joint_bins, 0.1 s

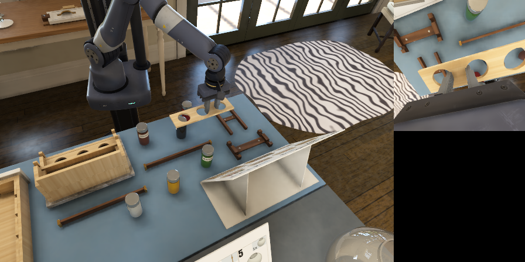R joints -50 41 71 0 67 35, 395 400 160, 1 1 -100, 26 -97 -1, 30. Torso joints 542. Base. Camera 1051 166 820, -63 18 -75, 21 98 5

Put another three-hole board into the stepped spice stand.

137 120 138 128 126 119 1 128 128 128 128
